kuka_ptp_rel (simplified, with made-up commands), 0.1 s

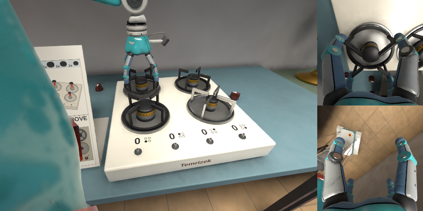R joints 91 103 -77 134 -70 86 -11, 304 -368 347, 1 1 -100, -49 -87 -1, 126, tips 0 -73 123, 72 0 123, 0 72 123, -72 0 123. L joints 24 83 -39 108 -100 76 -44, 365 471 127, 0 -1 -100, 28 -96 0, 124, tips 0 70 123, 67 0 123, 0 -67 123, -69 0 123. Torso joints 533. Base. Head 52 38. Camera 130 68 340, 49 62 -61, 78 -62 0

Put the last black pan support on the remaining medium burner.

L: PTP_REL {A1 -0.01, A2 -0.49, A3 -0.27, A4 -0.34, A5 -0.44, A6 -0.14, A7 0.01}
L: GRIP(108.1)
